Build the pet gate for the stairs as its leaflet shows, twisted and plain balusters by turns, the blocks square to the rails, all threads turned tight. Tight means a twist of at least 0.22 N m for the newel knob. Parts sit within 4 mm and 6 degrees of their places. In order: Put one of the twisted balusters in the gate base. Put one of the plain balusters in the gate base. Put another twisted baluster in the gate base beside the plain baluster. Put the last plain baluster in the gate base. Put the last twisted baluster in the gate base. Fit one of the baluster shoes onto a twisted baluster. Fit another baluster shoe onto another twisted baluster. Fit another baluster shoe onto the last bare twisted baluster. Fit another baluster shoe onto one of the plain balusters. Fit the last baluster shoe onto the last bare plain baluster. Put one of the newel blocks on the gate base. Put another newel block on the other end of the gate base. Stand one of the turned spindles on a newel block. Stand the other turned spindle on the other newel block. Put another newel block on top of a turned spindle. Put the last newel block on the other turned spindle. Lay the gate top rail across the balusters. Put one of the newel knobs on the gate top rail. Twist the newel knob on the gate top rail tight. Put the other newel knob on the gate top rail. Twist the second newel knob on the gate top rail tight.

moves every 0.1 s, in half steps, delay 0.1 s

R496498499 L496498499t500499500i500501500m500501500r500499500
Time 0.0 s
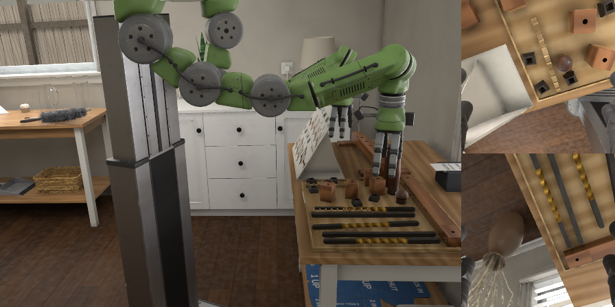C519 R597598503500600500545500589126t518426647i518574647m482574647r482426647e521550505 L596606615500600500455500411126t518574647i518426647m482426647r482574647e524568602

R493500495t500506500i500494500m500494500r500506500 L495502493500502500500t500494500i500506500m500506500r500494500
R488504490t500512500i500489500m500489500r500511500 L490506486500506502500t500488500i500512500m500512500r500488500
R477512480500500498500t500511500i500489500m500489500r500511500 L483514471499514504500t500489500i500512500m500512500r500488500
R467520470502500498500t500509499i500489499m500489499r500510499 L474524451499522504500t500491500i500511500m500511500r500489500
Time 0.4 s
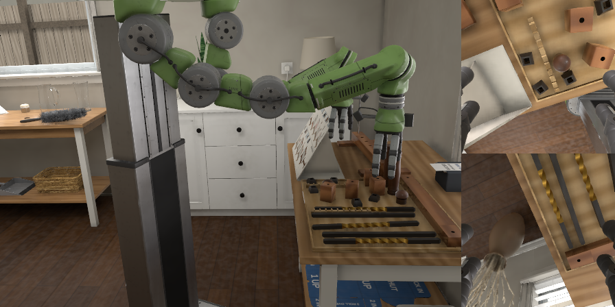C519 R596599501500600500545500589114t518435647i518565647m482565647r482435647e521551505 L595607613499600500452499412114t518565647i518435647m482435647r482565647e523568601

R458526460t500506500i500489500m500489500r500511500 L464536437499530506500t500494500i500511500m500511500r500489500
R452528451502500498500t500505500i500489500m500489500r500511500 L460540428499534508500t500495500i500511500m500511500r500489500
R444532446502500498500t500505500i500488500m500488500r500512500 L456542427499536508500t500495500i500511500m500511500r500489500
R440534445502500498500t500507500i500489500m500489500r500511500 L453540429499538508500t500493500i500511500m500511500r500489500
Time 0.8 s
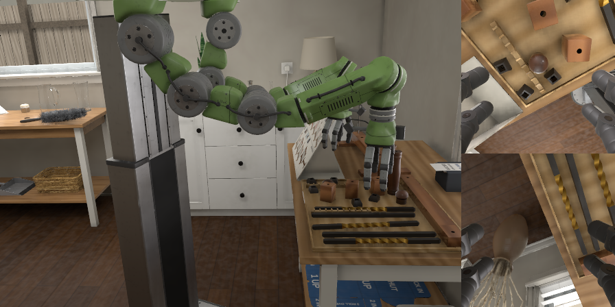C519 R588605493502600502545498589093t518443647i518552647m482552647r482448647e513560501 L588615600494600500434496425092t518556647i518448647m482448647r482552647e518572597

R438536445502500498500t500508500i500489500m500489500r500511500 L449540432499538508500t500492500i500511500m500511500r500489500
R436534444502500500500t500508500i500488500m500488500r500512500 L446538434499538508500t500491500i500512500m500512500r500488500
R435532444502500500500t500509500i500488500m500488500r500512500 L444534434497538508500t500491500i500512500m500512500r500488500e465508490
R435530444502500500500t500509500i500488500m500488500r500512500 L442532435496538510500t500491500i500512500m500512500r500488500
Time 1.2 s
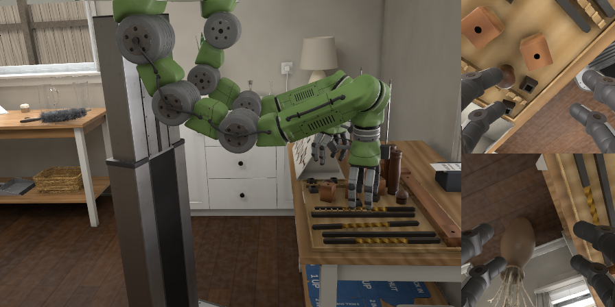C519 R575612481503600504545496589070t518453647i518538647m482538647r482461647e502570496 L577624585489599502416492447069t518546647i518462647m482462647r482538647e510576594

R432530446502500500500t500509500i500488500m500488500r500512500 L438530437496538510500t500492500i500512500m500512500r500488500
R432530448t500511500i500489500m500489500r500512500 L434530438494536509500t500490500i500513500m500513500r500487500
R432528448500500500500t500512500i500494500m500494500r500506500 L431528439494536511500t500488500i500511500m500511500r500489500
R432526448t500512500i500496500m500496500r500505500 L429528441494536513500t500488500i500506500m500506500r500494500
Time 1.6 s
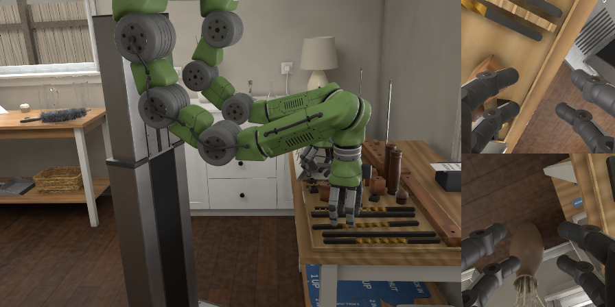C519 R561619469503600505545494589043t518465647i518525647m482525647r482475647e490576493 L564630572483598504405484472043t518535647i518476647m482476647r482524647e502577593

R430524449502500500500t500503499i500497499m500497499r500503499 L424526444494536513500t500487500i500504500m500504500r500496500
R430524449t500508497i500485495m500485495r500515495 L420526446495534515500t500496499i500507498m500507498r500493498
R429524451t500503500i500499500m500499500r500501500 L415526451495534517500t500487495i500521491m500521491r500479491
R429522451t500503501r500497501 L412528456495534517500t500496500i500499500m500499500r500501500
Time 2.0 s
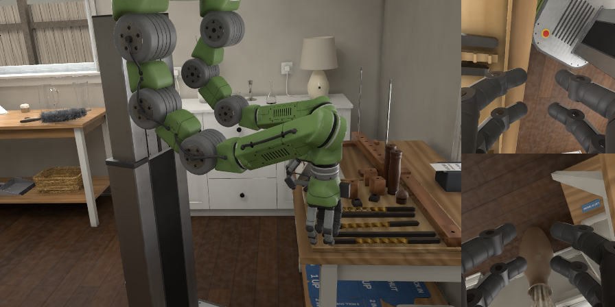C519 R546624458504600506545493589025t518475645i518516645m482516645r482484645e480581491 L547636560474596507403474498023t518523646i518484646m482484646r482516646e497579594

R430520449t500502501 L410534466497532520500t500491498i500508497m500508497r500492497
R430520449t500507498i500490497m500490497r500510497 L409540474500530522500t500502502i500489504m500489504r500511504
R429522451t500501500i500501500m500501500r500499500 L410548491502530523500
R429522451 L412556507504528521500
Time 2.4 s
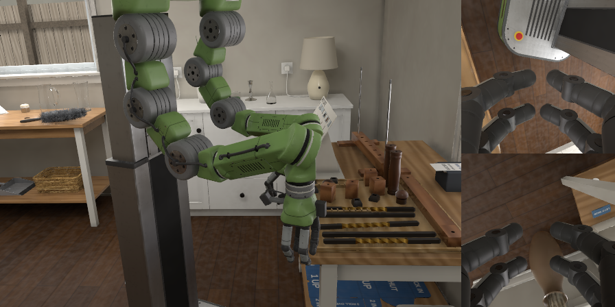C519 R531629447504600506545493589020t518480645i518516645m482516645r482484645e471583490 L528644553463592514411460521012t518516645i518488645m482488645r482512645e494581595

R429520451 L421564525507524519500
R429518451 L432570541507520517500
R427518451 L444574553508516514500
R427520453 L456576566509514510500
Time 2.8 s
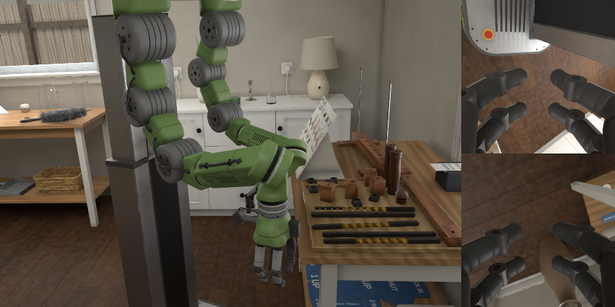C519 R516633436504600506545493589027t518478646i518521646m482521646r482479646e465585490 L512658560454585526422447533020t518518646i518482646m482482646r482518646e491585598

R429520455500500502500 L465576571507512507500
R432518458 L471576576507510505500
R439514463500500500500 L474574579506506503500
R447512468 L478574581504504501500
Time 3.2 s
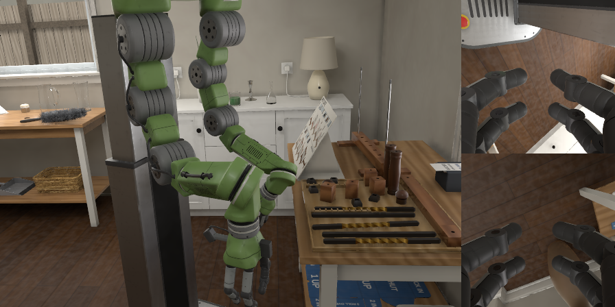C519 R501638427503600507545492589027t518478646i518521646m482521646r482479646e460586488 L504674575452580535428441536020t518518646i518482646m482482646r482518646e487589602

R459510477 L480574582
R472506485 L480574582501500496500
R485502493 L480576580499496494500
L483578578495492491500
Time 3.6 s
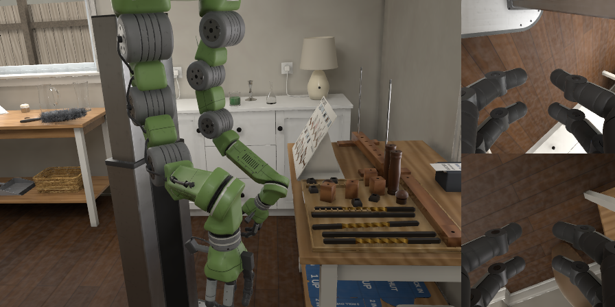C519 R494640422504600507545492589027t518478646i518521646m482521646r482479646e458586487 L500690592452580536428440535020t518518646i518482646m482482646r482518646e482591604

L487580575494486487500
L494578570495482483500
L502570561494478479500
R500500500 L511560553494474477500
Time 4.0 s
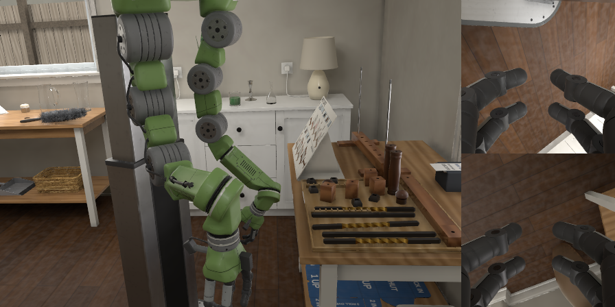C519 R493640422503600507545492589027t518478646i518521646m482521646r482479646e458586487 L498707607455585527420448529020t518518646i518482646m482482646r482518646e479594599

L517546543496474477500
L518530536497476479500
L512518526497482483500
L509508518500488488500
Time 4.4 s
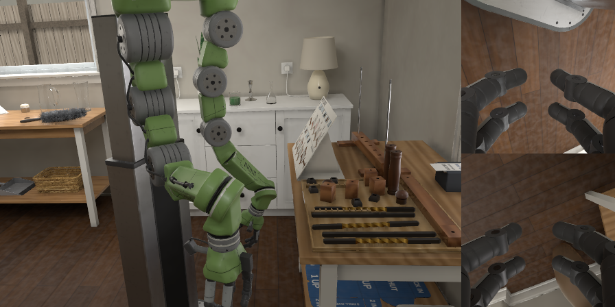C519 R494640422503600507545492589027t518478646i518521646m482521646r482479646e458586487 L501717615464592516409462514020t518518646i518482646m482482646r482518646e482595593

R498498502 L505504509501494492500
L501500504
hold
L500500502500500500500
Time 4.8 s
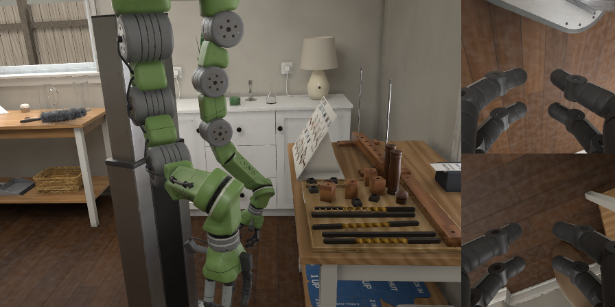C519 R493640422503600507545492589027t518478646i518521646m482521646r482479646e458586487 L502717617468593514407466510020t518518646i518482646m482482646r482518646e482595592

hold
L500500500
hold
hold
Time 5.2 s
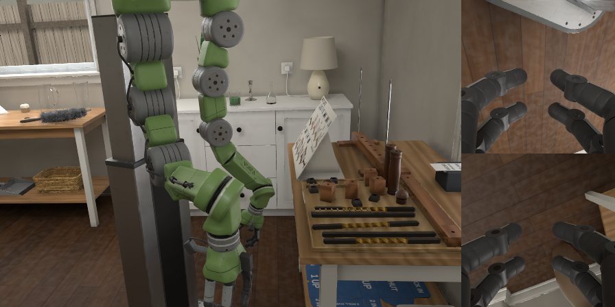C519 R493640422503600507545492589027t518478646i518521646m482521646r482479646e458586487 L502717616467593515407466510020t518518646i518482646m482482646r482518646e482595592

hold
R500498502
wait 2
R498498502
B500505503
B501514507
B501524513
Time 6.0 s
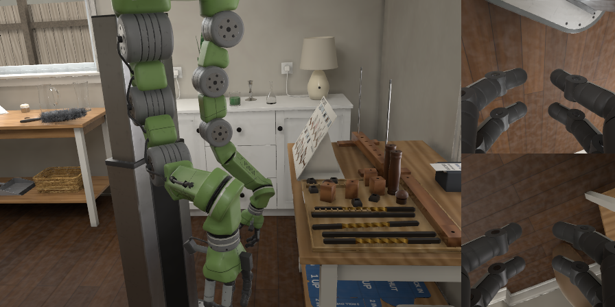C519 R494640422503600507545492589027t518478646i518521646m482521646r482479646e459586487 L502717617468593515407466510020t518518646i518482646m482482646r482518646e482595592

B501533518
B501542522
B501550525
B501555529
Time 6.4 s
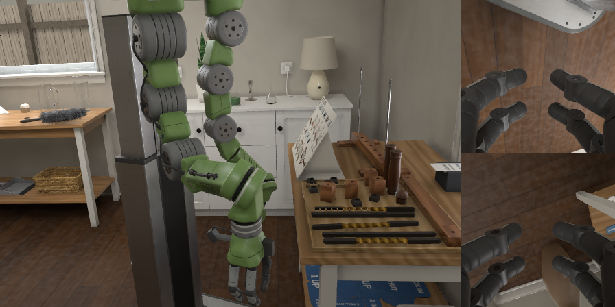C519 R507640436503600507540492591027t518478646i518521646m482521646r482479646e469586500 L506717631467593513406466505020t518518646i518482646m482482646r482518646e488595605

B501560532
R498498501 B501564534
B501567535
B501568536
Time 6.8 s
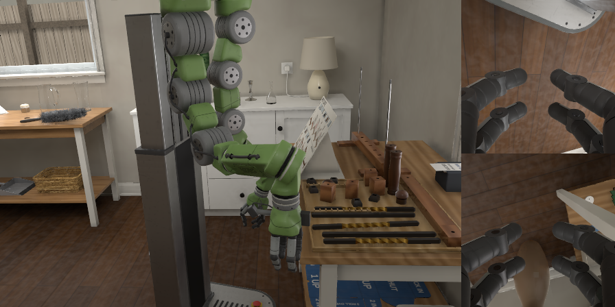C519 R529640464502600507532492595027t518478646i518521646m482521646r482479646e486586524 L510717658466593510406466497020t518518646i518482646m482482646r482518646e494595631

B501568536
B501566536
B501563534
B501559532
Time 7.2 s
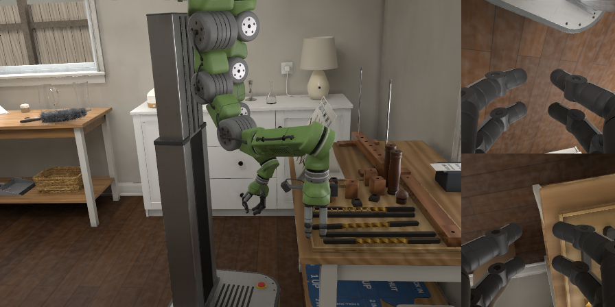C519 R552640499501600507521493597027t518478646i518521646m482521646r482479646e502586553 L512718690465593506407466487020t518518646i518482646m482482646r482518646e499595661

L498498499 B501554529
B501547525
B501540521
B501532517
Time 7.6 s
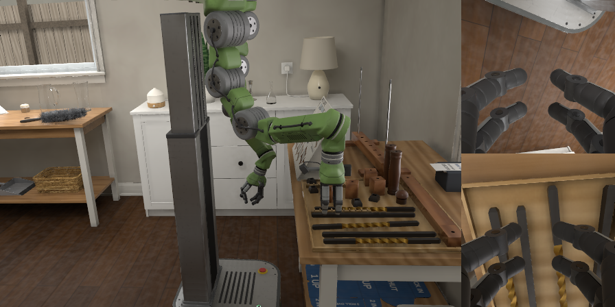C519 R568640529501600507513493599027t518478646i518521646m482521646r482479646e513586578 L512718716464593502408466479020t518518646i518482646m482482646r482518646e501595685

B501522512
B500512506
hold
hold
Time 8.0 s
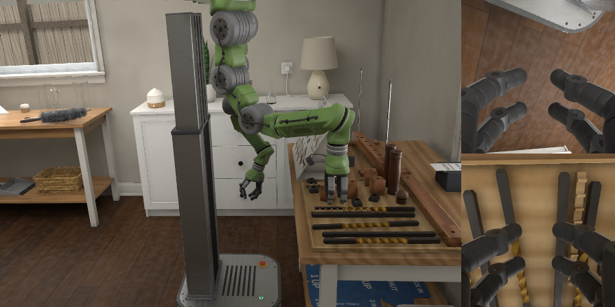C519 R574639543500600507509493599027t518478646i518521646m482521646r482479646e517586590 L510718727464593501409466475020t518518646i518482646m482482646r482518646e501595696

hold
hold
hold
hold
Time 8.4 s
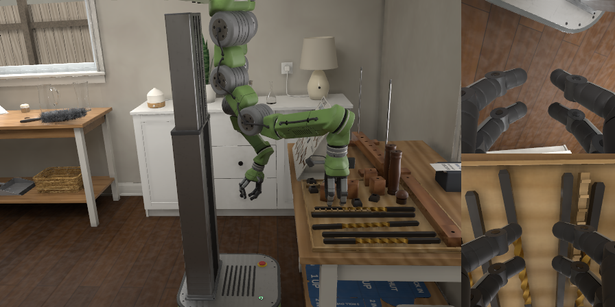C519 R573640542501600508509492599027t518478646i518521646m482521646r482479646e517586590 L510717726464593502409466475020t518518646i518482646m482482646r482518646e501595696

E495499
E475497
E443493
E409489
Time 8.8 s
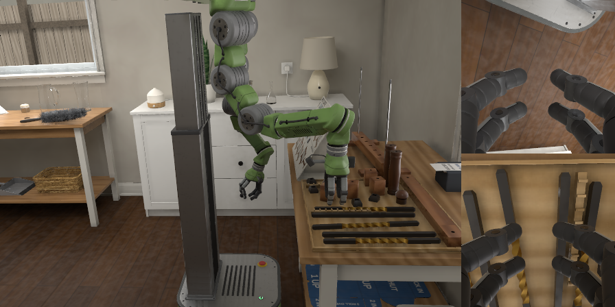C519 R574640542501600507509493599027t518478646i518521646m482521646r482479646e517586590 L510717727464593502409466475020t518518646i518482646m482482646r482518646e501595696

E382486
E369485
E373485
E393487
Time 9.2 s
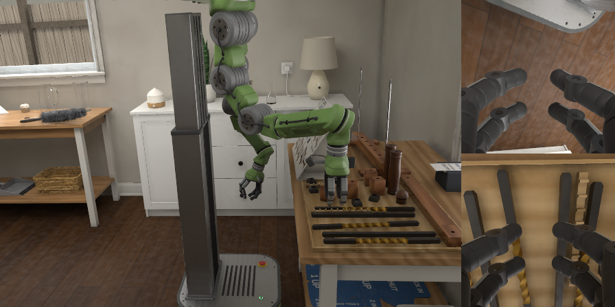C519 R574640542501600508509492599027t518478646i518521646m482521646r482479646e517586590 L510717726464593502409466475020t518518646i518482646m482482646r482518646e501595696

E427491
hold
hold
hold
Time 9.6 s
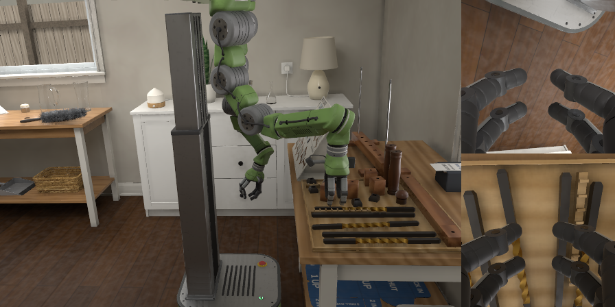C519 R574640542501600508509492599027t518478646i518521646m482521646r482479646e517586590 L510717726464593502409466475020t518518646i518482646m482482646r482518646e501595696

hold
hold
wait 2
R493502498
R487504492498498501500
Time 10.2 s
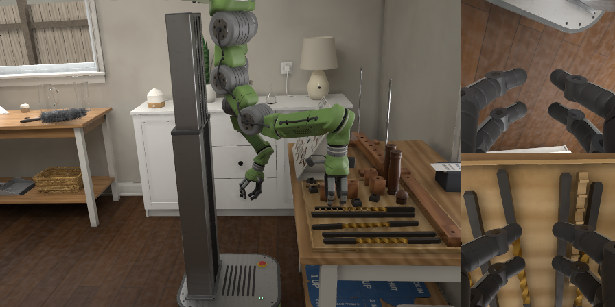C519 R574640542501600507509492599027t518478646i518521646m482521646r482479646e517586590 L510717726464593502409466475020t518518646i518482646m482482646r482518646e501595696

R476508485494494500500
R465512478492492501500
R460516475492492501500
R460516475492494501500
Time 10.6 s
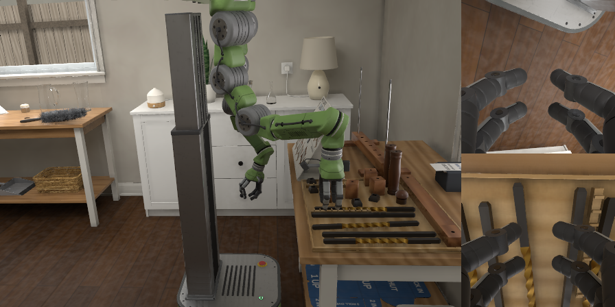C519 R568642538500600504505496600027t518478646i518521646m482521646r482479646e515587591 L510717726464593502409466475020t518518646i518482646m482482646r482518646e501595696

R471512482494496500500
R482506489
R491502497498498501500
hold
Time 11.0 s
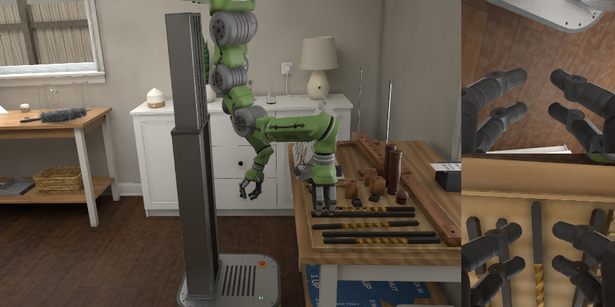C519 R563645534500600500502500600027t518478646i518521646m482521646r482479646e512588592 L510717726464593502409466475020t518518646i518482646m482482646r482518646e501595696

hold
R500504500
R500512500
R500524500
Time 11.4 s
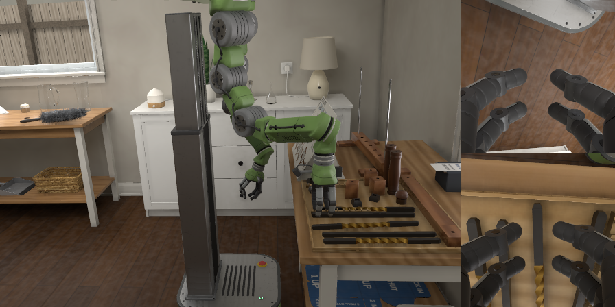C519 R563646534500600500501500600027t518478646i518521646m482521646r482479646e512588592 L510717726464593502409466475020t518518646i518482646m482482646r482518646e501595696

R500536500
R500540500
R500540500
R501532502
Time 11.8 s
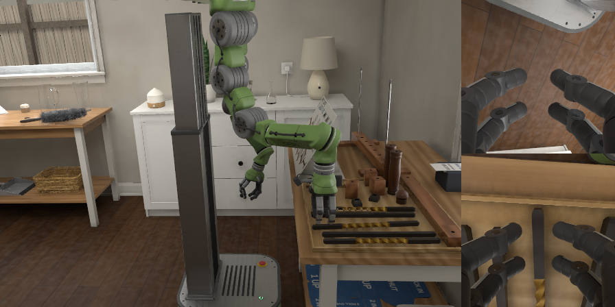C519 R563653534500600500502500600027t518478646i518521646m482521646r482479646e512589592 L510717726464593502409466475020t518518646i518482646m482482646r482518646e501595696

R499522503
R498514501
R498506501
R498502501
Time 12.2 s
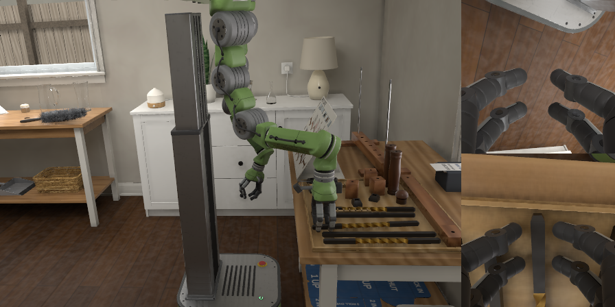C519 R563658534500600500502500600027t518478646i518521646m482521646r482479646e512590592 L510717726464593502409466475020t518518646i518482646m482482646r482518646e501595696

hold
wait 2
Rt500504500i500496500m500496500r500504500
hold
Rt500504500i500496500m500496500r500504500
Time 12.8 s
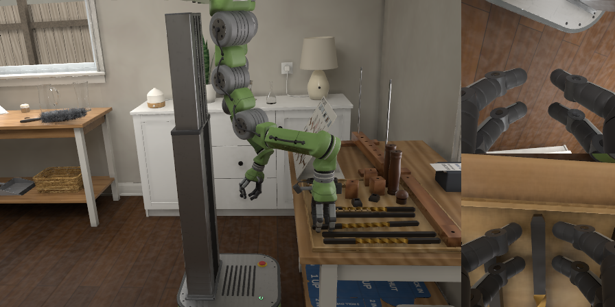C519 R563658534500600500502500600026t518479646i518521646m482521646r482479646e512590592 L510717726464593502409466475020t518518646i518482646m482482646r482518646e501595696

Rt500504500i500496500m500496500r500504500
Rt500504500i500496500m500496500r500504500
Rt500504500i500496500m500496500r500504500
Rt500504500i500495500m500495500r500504500
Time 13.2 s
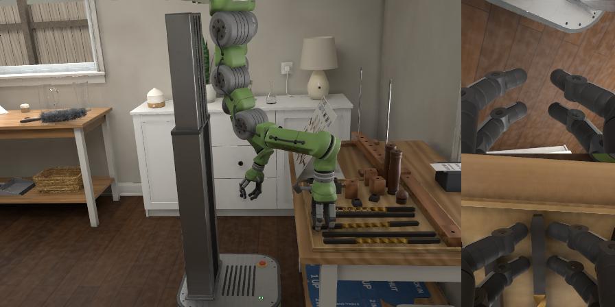C519 R563658534500600500502500600015t518484646i518516646m482516646r482484646e512590592 L510717726464593502409466475020t518518646i518482646m482482646r482518646e501595696

Rt500504500i500495500m500495500r500504500
Rt500499500i500501500m500501500r500501500
Rt500511495i500484493m500484493r500516493
Rt500522488i500469482m500469482r500531482
Rt500529482i500459472m500459472r500540472
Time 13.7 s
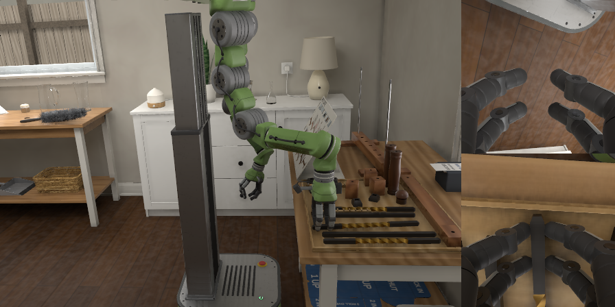C519 R563658534500600500502500600009t518487646i518513646m482513646r482488646e512590592 L510717726464593502409466475020t518518646i518482646m482482646r482518646e501595696

R501494502t500528483m500461473
R501488502i500461473r500538474
R498478501
R498464501
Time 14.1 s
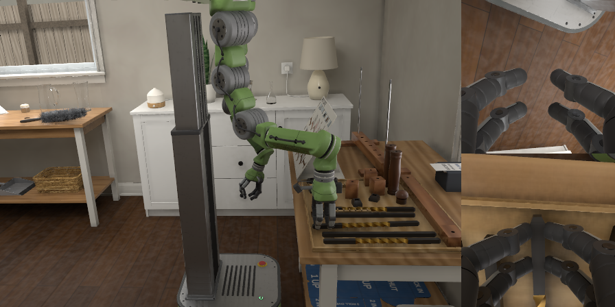C519 R563657534500600500502500600006t518489645i518511646m482511646r482489645e512590592 L510717726464593502409466475020t518518646i518482646m482482646r482518646e501595696

R504452501497496499500
R515444501495492497500
R528440502492486496500
R542442501487480494500
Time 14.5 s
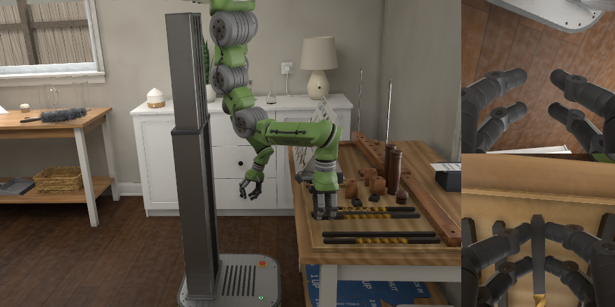C519 R565649534500600498499502600006t518489645i518511646m482511646r482489645e513589592 L510717726464593502409466475020t518518646i518482646m482482646r482518646e501595696

R556444505483474493500
R564444509483470493500
R566444515481468493500
R567446518481468493500
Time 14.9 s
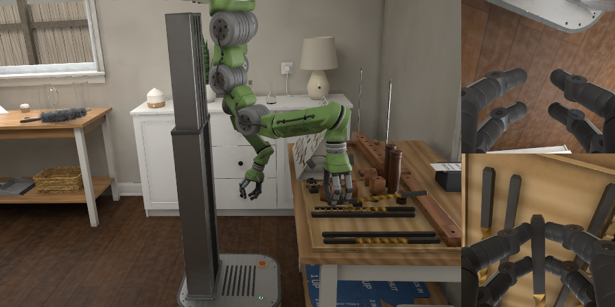C519 R576637535504599487481513597006t518489645i518511646m482511646r482489645e516587592 L510717726464593502409466475020t518518646i518482646m482482646r482518646e501595696

R564448523481468493500
R564446528482466491500
R562446535482466491500
R561444539480468492500
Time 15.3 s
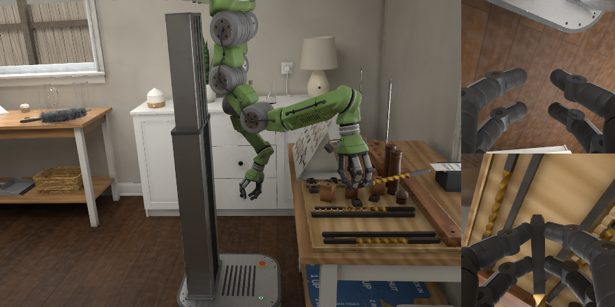C519 R590626539512596475459527587006t518489645i518511646m482511646r482489645e519585594 L510717726464593502409466475020t518518646i518482646m482482646r482518646e501595696

R560444542480468492500
R558444544481468493500
R557442547483468493500
R554440550480468492500
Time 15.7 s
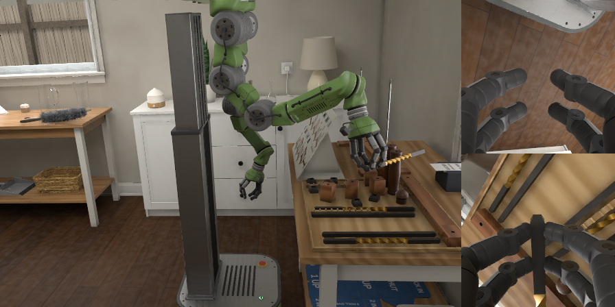C519 R604614547523591466441541570006t518489645i518511646m482511646r482489645e523584596 L510717726464593502409466475020t518518646i518482646m482482646r482518646e501595696

R551440555480470492500
R550440557480470492500
R549438560479470492500
R547438561479470492500
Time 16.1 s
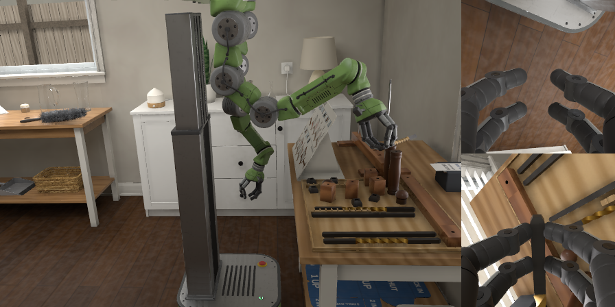C519 R616602558535584459430553548006t518489645i518511646m482511646r482489645e526582600 L510717726464593502409466475020t518518646i518482646m482482646r482518646e501595696

R546438563479472492500
R544438566477472493500t500526484m500460472
R543438568474474492500
R542436571474474492500
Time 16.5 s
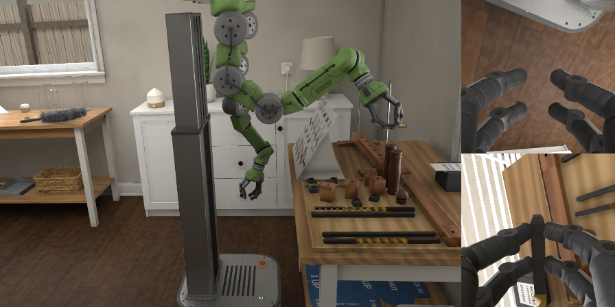C519 R627589571548575454425562522006t518489645i518511646m482511646r482489645e530580604 L510717726464593502409466475020t518518646i518482646m482482646r482518646e501595696

R543436574474476492500
R544438576472478492500
R542442579472482490500
R542444583474482490500
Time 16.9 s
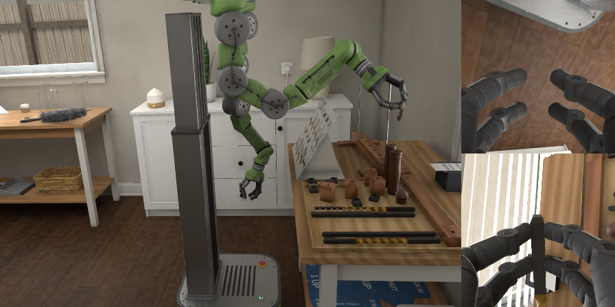C519 R637575587560561449426568495006t518489645i518511646m482511646r482489645e534577610 L510717726464593502409466475020t518518646i518482646m482482646r482518646e501595696

R538446586476482491500
R535448588476482491500
R531454591475482489500
R528458594475482489500
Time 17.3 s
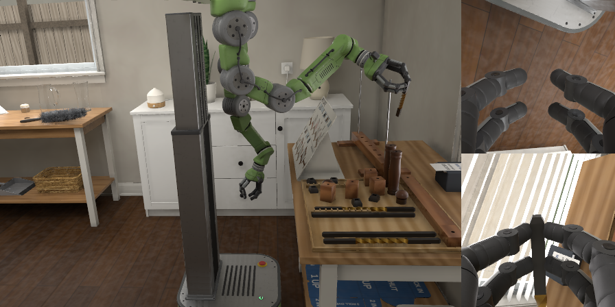C519 R646564605570547446433568472006t518489645i518511645m482511646r482489645e539574618 L510717727464593502409466475020t518518646i518482646m482482646r482518646e501595696

R523462598474480492500
R519466599474480492500
R515472600472478490500
R511476599472478490500
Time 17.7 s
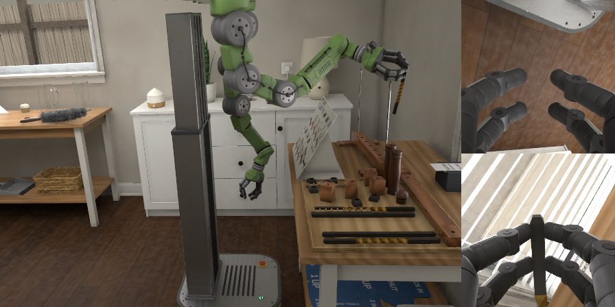C519 R652556626579532448442564450006t518489645i518511645m482511646r482489645e542571627 L510717727464593502409466475020t518518646i518482646m482482646r482518646e501595696

R507482599472476492500
R502484598473476494500
R497490595471476495500
R495496594470476493500
